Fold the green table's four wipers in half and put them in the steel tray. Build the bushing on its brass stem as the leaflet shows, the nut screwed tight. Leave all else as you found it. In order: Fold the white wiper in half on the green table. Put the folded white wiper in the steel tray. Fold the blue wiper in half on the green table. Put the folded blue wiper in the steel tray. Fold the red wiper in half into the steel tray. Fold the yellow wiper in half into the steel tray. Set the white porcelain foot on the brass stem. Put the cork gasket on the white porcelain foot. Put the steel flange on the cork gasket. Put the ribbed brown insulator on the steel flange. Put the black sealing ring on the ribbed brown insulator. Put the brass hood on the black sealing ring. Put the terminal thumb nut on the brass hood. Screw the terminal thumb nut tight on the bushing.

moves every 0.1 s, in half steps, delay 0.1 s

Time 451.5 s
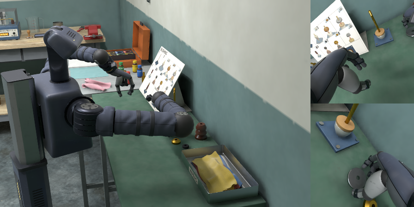C522 R521700672500600500578500562041t515508625i515585625m506544574r490540566l479539560e522647578 L461663708502600496415500448033t516478625i524429626m506429626r490460566l478461559e376620749

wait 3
R500500500
R500502500
R500504500
hold
hold
Rt500506500i500495500
hold
hold
Rt500499500i500494500
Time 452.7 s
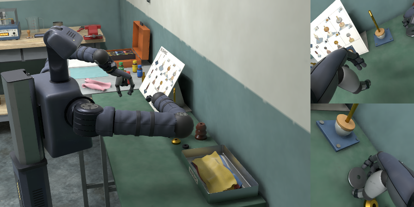C522 R521701672500600500578500562039t515510625i515583625m506544574r490540566l479539560e522647578 L461663708502600496415500448033t516478625i524429626m506429626r490460566l478461559e376620749

Rt500499500
Ri500495500
Ri500495500
hold
Ri500495500
hold
Ri500499500
Rt500507500i501493500m500500499r500500499l500500499
Rt501514499i502487498m500500497r500500497l500500497
Rt501518498i502482497l501500497
Ri502482497m500500497r500500497
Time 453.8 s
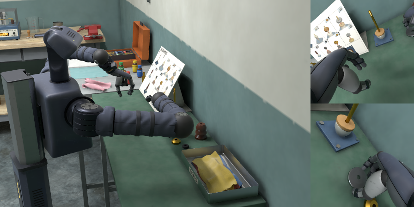C522 R521701672500600500578500562035t515511625i515577625m506544572r490540564l479539558e522647578 L461663708502600496415500448033t516478625i524429626m506429626r490460566l478461559e376620749

Rt501518498i502481497m500500497r500500497l501501497
Rm500500497
Rm500500497r500500497
Rm500500497r500500497l500500498
hold
Ri502481496m500500497r500501497l500500498
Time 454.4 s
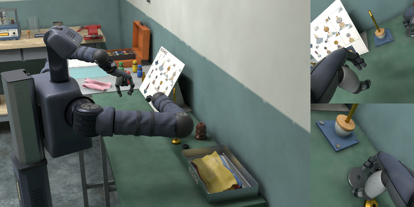C522 R521701672500600500578500562034t515511624i515577625m506544567r490540560l479540554e522647578 L461663708502600496415500448033t516478625i524429626m506429626r490460566l478461559e376620749

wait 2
R499502498m500501498r500501499l500501499
R499500498
hold
R499498498r499501499l500501499
hold
R500496500
R500494500
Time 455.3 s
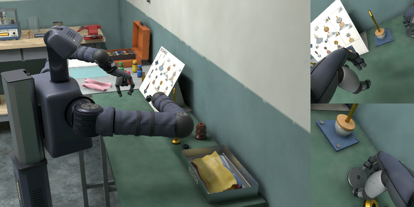C522 R521701672500600500578500562035t515511625i514576625m506545563r490542556l478542551e522647578 L461663708502600496415500448033t516478625i524429626m506429626r490460566l478461559e376620749

hold
R500494500
hold
R499502498t501517497i502482496r500501500
hold
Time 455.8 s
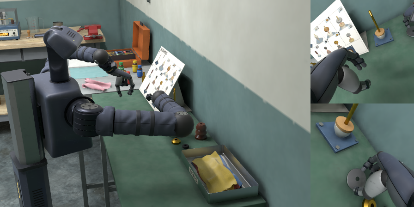C522 R521699672500600500578500562028t515516624i515573625m506545563r490542556l478542551e522646578 L461663708502600496415500448033t516478625i524429626m506429626r490460566l478461559e376620749

R500500500
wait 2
R499502498t500509499i501491499
R499504498t500501500i500501500
Rt500498500i500501500
R500506500t500497500i500502500
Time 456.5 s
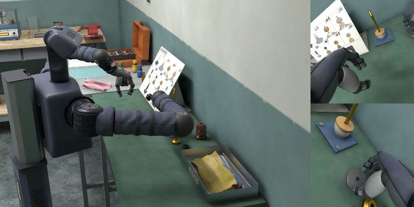C522 R521699672500600500578500562029t515516624i514573625m506545563r490543556l478542551e522646578 L461663708502600496415500448033t516478625i524429626m506429626r490460566l478461559e376620749

Rt500495500i500503500
Rt500490500i500509500m500499503r500499502l500499501
Rt500487500i500511500m500499506r500500504l501497503
Rt501486500i501509500r500499504l501498505
Rt501490500m500500506r500497504
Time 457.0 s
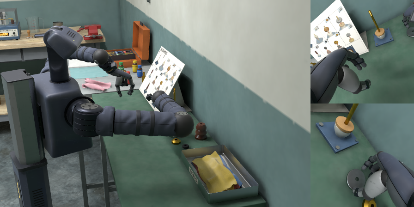C522 R521699672499600500578501562038t515509624i514582625m506544566r490542558l478540552e522647578 L461663708502600496415500448033t516478625i524429626m506429626r490460566l478461559e376620749

Rt500501500m500500506r500498504
Rt500505500r500499504l500501503
Rr500500504
Rr500500502l500500502
Rr500500502l500500501
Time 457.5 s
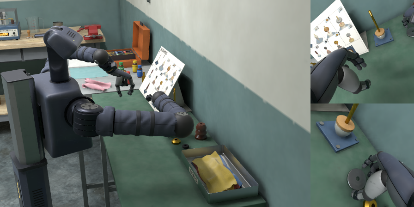C522 R521700672500600500578500562045t515506624i515586625m506544574r490540564l478540558e522647578 L461663708502600496415500448033t516478625i524429626m506429626r490460566l478461559e376620749

Rl500500501
Rl501500501 L500498500
Re500496500 L500494500e500494500
R500502500e500494500 L500488500e500488500
Re500492500 L500484500e500484500
Rl500499500e497492500 L499482498e500482500
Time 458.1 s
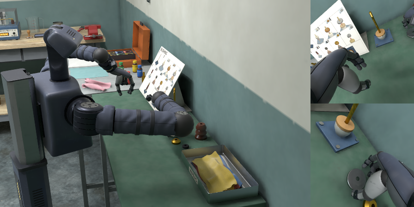C522 R521700672500600500578500562044t515506624i515586625m506544574r490540566l479540559e522646578 L461662708502600496415500448033t516478625i524429626m506429626r490460566l478461559e376619749

Re497490500 L499478498e500476500
Re497488500 L500474500e500472500
Re497486500 L500470500e500470500
Re497484500 L500466500e500468500
Re497482500 L500464500e500464500
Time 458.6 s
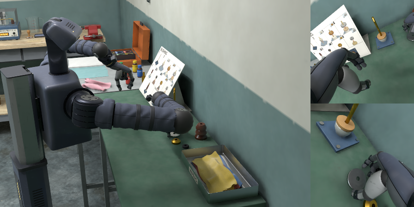C522 R521700672500600500578500562044t515506624i515586625m506544574r490540566l479539559e521643578 L461655708502600496415500448033t516478625i524429626m506429626r490460566l478461559e376612749

Re496480501 L500462500e500460500
Re496480501 L500460500e500458500
Re496480501 L500458500e500458500
Re494480502 L500456500e500458500
Re494478502 L500454500e500456500
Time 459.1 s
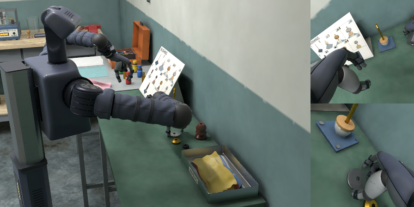C522 R521700672500600500578500562044t515506624i515586625m506544574r490540566l479539559e520638578 L461644708502600496415500448033t516478625i524429626m506429626r490460566l478461559e376601749

Re494478502 L499454498e500456500
Re494480502 L499454498e500456500
Re492480503 L500456500e500456500
Re492478503 L500456500e500456500
Re492478503 L500458500e500456500
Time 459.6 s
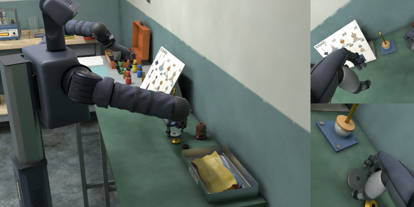C522 R521700672500600500578500562044t515506624i515586625m506544574r490540566l479539559e519632579 L461631708502600496415500448033t516478625i524429626m506429626r490460566l478461559e376589749

Re492478503 L500460500e500458500
Re492478503 L500462500e500460500
Re492480503 L500464500e500462500
Re492482503 L500466500e500466500
R500498500e492484503 L500468500e500470500
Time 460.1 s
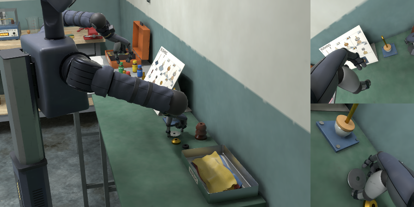C522 R521700672500600500578500562044t515506624i515586625m506544574r490540566l479539559e516626581 L461621708502600496415500448033t516478625i524429626m506429626r490460566l478461559e376578749

Re494486502 L500472500e500474500
Re495488503 L499478498e500476500
L499482498e500482500
L500484500e500486500
L500488500e500490500
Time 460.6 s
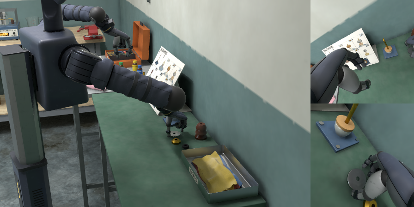C522 R521700672500600500578500562044t515506624i515586625m506544574r490540566l479539559e515623582 L461615708502600496415500448033t516478625i524429626m506429626r490460566l478461559e376571749

Le500494500
hold
L500498500
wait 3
R499500498t500505500i500494500
R495500496
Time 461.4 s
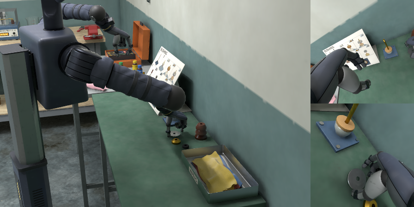C522 R521700672500600500578500562044t515506624i515586625m506544574r490540566l479539559e514622582 L461613708502600496415500448033t516478625i524429626m506429626r490460566l478461559e376570749

R493502497t500505500i500494500
R493502497502500499500t500499500i500495500
Ri500495500
Rt500499500i500500501
Rt500505500i501496500r500500499
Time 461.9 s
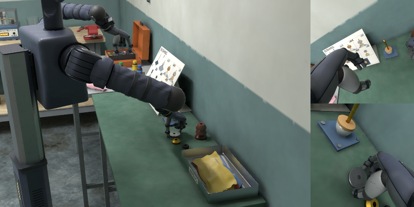C522 R520700672500600501578499562038t515509624i515579625m506544574r490540566l479539559e514623581 L461613708502600496415500448033t516478625i524429626m506429626r490460566l478461559e376570749

Rt500509500i501494500m500500497r500500497l501500498
Rl501500497
Rt500508500i500492499m500500497r500500497
Rm500500497r500500497l501500497
Rm500500497r500500497
Ri501492499m500500497r500500497l500500498
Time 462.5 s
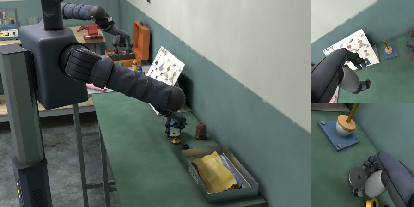C522 R520700672500600501578499562034t515512625i515578625m506544570r490540563l479539556e514623581 L461613708502600496415500448033t516478625i524429626m506429626r490460566l478461559e376570749

R492502499m500500497r500500497l500501498
R482502496
R469502495500502500500m500500497r500501498
R460502492
R451502493t502505499m500501499l500501499
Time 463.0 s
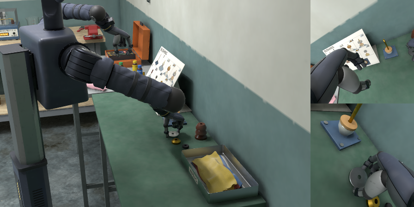C522 R517701671501600501579499562034t514513625i515580625m506544566r490540559l479540553e514624581 L461613708502600496415500448033t516478625i524429626m506429626r490460566l478461559e376570749

R447502491498500501500
R447502491r499501499
R447502491498502501500
R447502491
R444502491
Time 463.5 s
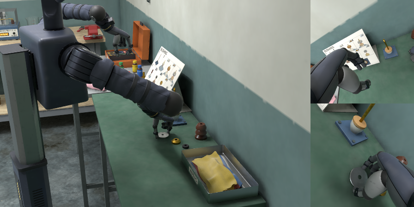C522 R505701669501600500579499561034t515514624i515580625m506545565r490541558l479541552e512628581 L461613708502600496415500448033t516478625i524429626m506429626r490460566l478461559e376570749

R446502490
R446502490498502501500
R446502490
R445502492501502502500
R447502491
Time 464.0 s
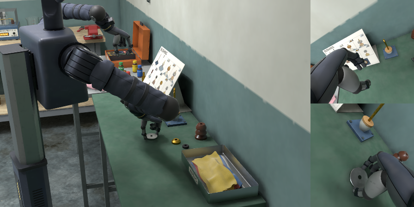C522 R491700666501600499580500560034t515514624i515580625m506545565r490542558l478541552e509632582 L461613708502600496415500448033t516478625i524429626m506429626r490460566l478461559e376570749

R446502490
R446502490498502501500
R446502490
R446502490
R446502490500502500500
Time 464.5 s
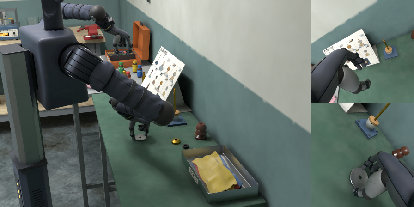C522 R478700664500600500581500558033t515514624i515580625m506545565r490542558l478541552e504638584 L461613708502600496415500448033t516478625i524429626m506429626r490460566l478461559e376570749

R446502490
R445502492500502500500
R447502491
R446502490498502501500
R446504490t500503500r500501500
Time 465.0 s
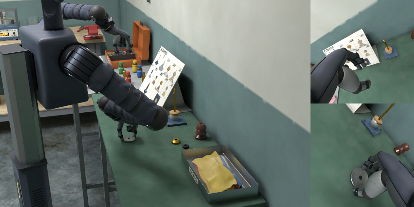C522 R465700662501600500582499557032t515515624i515580625m506545565r490542558l478541552e498644588 L461613708502600496415500448033t516478625i524429626m506429626r490460566l478461559e376570749

R446504490498502501500
R449504490
R453502489500502500500t500504500i501490499
R464502491t500504500
R475504493498502501500t500504500i500492500
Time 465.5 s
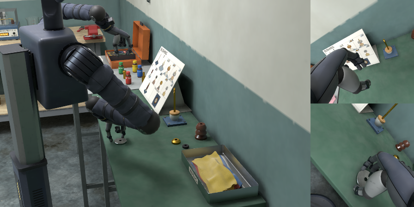C522 R452700660501600500583500555027t515518624i515575625m506545565r490542558l479541552e491650591 L461613708502600496415500448033t516478625i524429626m506429626r490460566l478461559e376570749

R507500500500500500500t500503500i500494500
Rt500504500i500495500
Rt500505499i500495499
Rt500505499i500495499
Rt500504499i500495499
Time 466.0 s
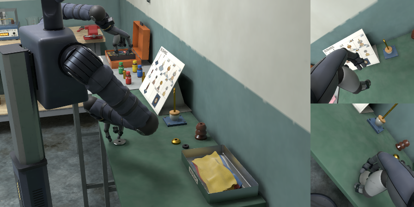C522 R451700660501600500583499555016t516524624i516566625m506545565r490542558l479541552e490651591 L461613708502600496415500448033t516478625i524429626m506429626r490460566l478461559e376570749

Rt500503500
Ri500497500
Rt500502500i500497500
Rt500502500i500497500
Rt500503500i500496500
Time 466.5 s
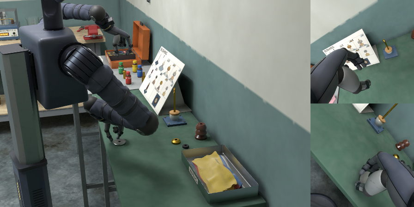C522 R451700660501600500583499555009t516529623i516561624m506545565r490542558l479541552e490651591 L461613708502600496415500448033t516478625i524429626m506429626r490460566l478461559e376570749

Rt500503500
Rt500503500i500496499
Rt500503500i500496499
Ri500496499
Rt499502500
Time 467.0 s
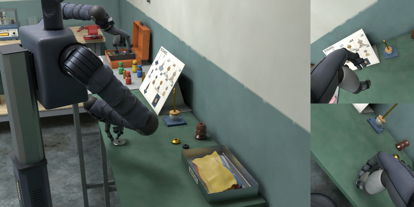C522 R451700660501600500583499555003t516533623i516557624m506545565r490542558l479541552e490651591 L461613708502600496415500448033t516478625i524429626m506429626r490460566l478461559e376570749

Rt500502500i501497500
Rt500502500
Rt500502500i500497500
Rt500503499i500497499
hold
Ri500497499
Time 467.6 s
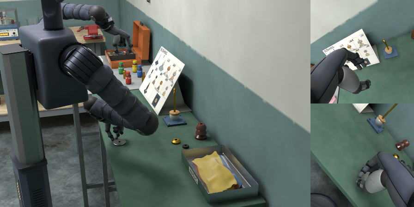C522 R451700659501600500583499555000t516536623i517554624m507545565r490542558l479541552e490651591 L461613708502600496415500448033t516478625i524429626m506429626r490460566l478461559e376570749

Rt500501500
Ri500499500
hold
Rt500501500i500499500
hold
hold
Rt500502500i500498500
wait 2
Rt500503499i501497499
hold
Rt499501501i500500501m500499510r500498508l500498507
hold
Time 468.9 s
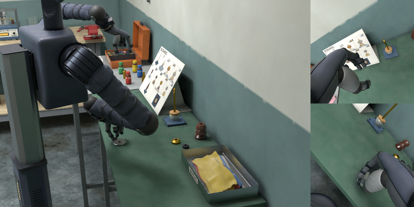C522 R451700659501600500583499555000t516539623i517551624m506545565r490542558l479541552e490651591 L461613708502600496415500448033t516478625i524429626m506429626r490460566l478461559e376570749

Ri499499501
Rt500497501i499503501
R500498500t500489500i498517499r500500501
R500494500t500481500i498530498
R500490500t500475500i499536495
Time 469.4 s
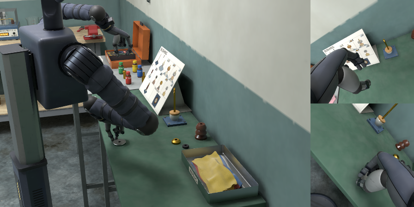C522 R451700660501600500583499555003t515533625i516558626m506544575r490540566l478539559e490651591 L461613708502600496415500448033t516478625i524429626m506429626r490460566l478461559e376570749

R500488500t500478500i500528498
R500490497i500511501
R500494497i500500503
R505498497
R507498495
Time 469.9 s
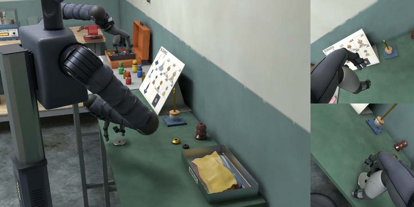C522 R451697659501600500583499555044t515508625i515588625m507544575r490540566l478539559e490650591 L461613708502600496415500448033t516478625i524429626m506429626r490460566l478461559e376570749

R509498491i500499500
R509498489
R511498487
R514500485e515492487
R514500485e514490485
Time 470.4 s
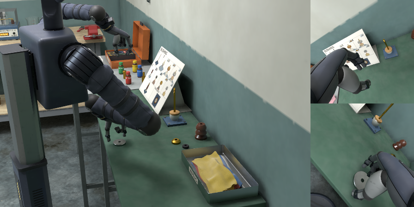C522 R454697657501600500583499555043t515507625i515586625m507544575r490540566l478539559e492650588 L461613708502600496415500448033t516478625i524429626m506429626r490460566l478461559e376570749

R513500483e513492483
R512500486
R509500491
R504498495
hold
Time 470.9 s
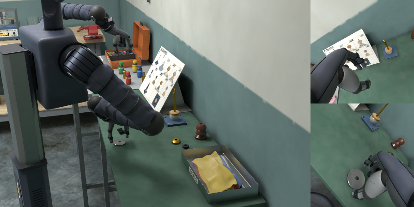C522 R457697653501600500583499555043t515507625i515586625m507544575r490540566l478539559e495648585 L461613708502600496415500448033t516478625i524429626m506429626r490460566l478461559e376570749

R502500499
hold
R500500500
hold
Rt500501500i500498500
R500502500t500503500i500497500m500500499
R500504500t500501500i500499500
R499508498500502503500t500502500i500497500
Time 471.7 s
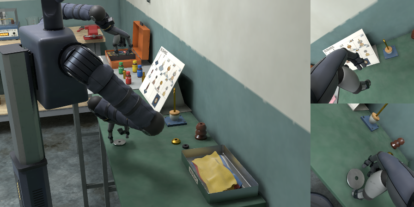C522 R457697653501600500583499555042t515508625i515585625m507544575r490540566l478539559e495648584 L461613708502600496415500448033t516478625i524429626m506429626r490460566l478461559e376570749

R499510498t500501500i500501500
R500512500500500500500i500501500
R500512500i500501500
R498510501
R498506501t500499500
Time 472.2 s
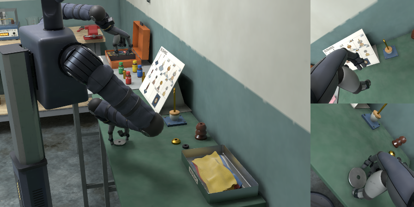C522 R457700653500600500584500555040t515510624i515585625m507544574r490540566l478539559e495648584 L461613708502600496415500448033t516478625i524429626m506429626r490460566l478461559e376570749

R500504500
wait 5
R499500498
hold
hold
Rt500502500i500498500
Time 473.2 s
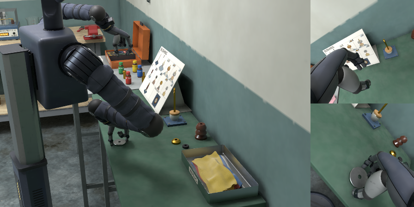C522 R457701653500600500584500555040t515509624i515585625m507544574r490540566l478539559e494649583 L461613708502600496415500448033t516478625i524429626m506429626r490460566l478461559e376570749

Rt500504500i500495500
hold
Rt500504500i500495500
Rt500499500i500499500
Rt500504500i500495500m500500499r500500499l501500499
Rt501505500i501494500m500500497r500500497l501501498
Rl501501497
Rt501505499i501493499m500500497r500500497
Rm500500497r500500497l500500498
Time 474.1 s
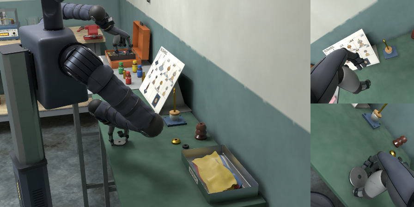C522 R457701653500600500584500555035t515512625i515581626m507544571r490540563l479540556e494649583 L461613708502600496415500448033t516478625i524429626m506429626r490460566l478461559e376570749

Rm500500497l500500498
Rt500506500i500494500m500500497r500501497
R498500497
R495500496m500500498l500501499
R491500494
R486500490
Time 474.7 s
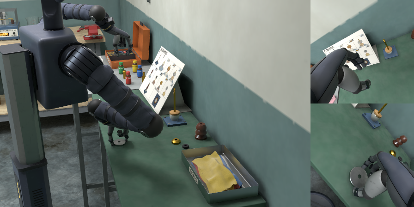C522 R456701653500600500584500555035t515513624i515582625m507544567r490541560l478540554e494649583 L461613708502600496415500448033t516478625i524429626m506429626r490460566l478461559e376570749

R485500489
R482500488
R482500488e495504503
R482502488
R482502488
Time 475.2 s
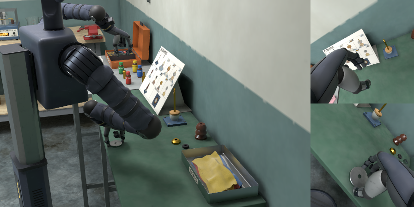C522 R452701650500600500584500555034t515514624i515582625m507544566r490541559l478541554e493650583 L461613708502600496415500448033t516478625i524429626m506429626r490460566l478461559e376570749

R481500487
R483500487t500503500
R485502489
R487502492
R490500493
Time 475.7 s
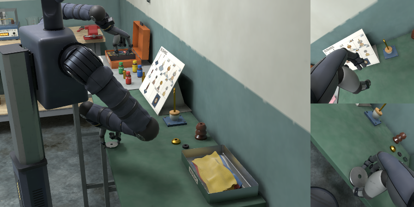C522 R448701647500600500584500555035t515513625i515582625m507544566r490541559l478541554e490652583 L461613708502600496415500448033t516478625i524429626m506429626r490460566l478461559e376570749

hold
hold
hold
Rt500502500i501496500
Rt500501500i500499500
Rt500499500i500501500
Rt500498500i500502500
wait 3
R500502500502500499500
R498504501502500496500
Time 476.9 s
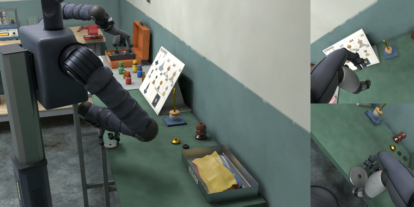C522 R447701646500600500584500555038t515511625i515584626m507544566r490541559l478541554e490653583 L461613708502600496415500448033t516478625i524429626m506429626r490460566l478461559e376570749

R497504500504500495500i500501500
R499504498504500495500
R500504500504500495500
R500504500502500496500
R500502500500500497500
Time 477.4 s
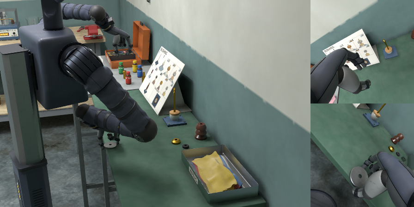C522 R447701646504600503584495555038t515511625i515584625m507544566r490541559l478541554e489653583 L461613708502600496415500448033t516478625i524429626m506429626r490460566l478461559e376570749

hold
hold
Rt500504500i500495500m500500508r500499507l501498506
hold
Rt500504500
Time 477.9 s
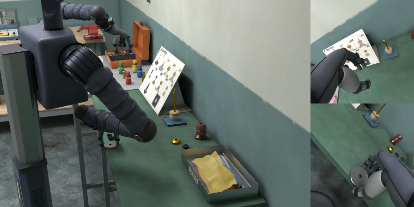C522 R447701646506600504583493555036t515512625i515583625m507543570r490540563l479539557e488654583 L461613708502600496415500448033t516478625i524429626m506429626r490460566l478461559e376570749

Rt500499500
Rt500502500i500497500
Rt500507499i501492499m500500499r500500498l500501498
Rt501513499i502488499m500500497r500500497l501500497
Ri502487499
Rt501513499i501486499m500500497r500500497l501500497
Rt501513498i501485498m500500497r500500497
Rm500500497l500500497
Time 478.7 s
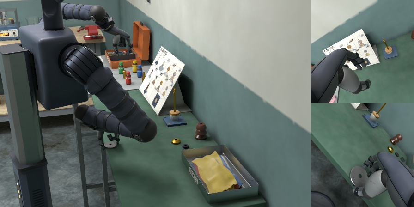C522 R447701646506600504583493555034t515514625i515582625m507544571r490540563l479539557e488654583 L461613708502600496415500448033t516478625i524429626m506429626r490460566l478461559e376570749

Rm500500497r500500497l500500498
hold
Rm500500497r500501497l500501498
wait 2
R499500498m500501497r500501498l500501499
R499498498
